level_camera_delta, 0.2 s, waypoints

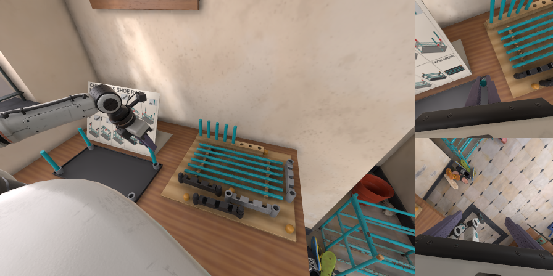R 470 306 -179, 0 100 0, 26 0 -97, 128. L -225 440 476, 18 94 30, 86 0 -52, 15. Base. Head 40 40. Camera 573, 0 64 77, 100 0 0

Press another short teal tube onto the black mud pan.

R500500500 L500510501500500499485 E499500
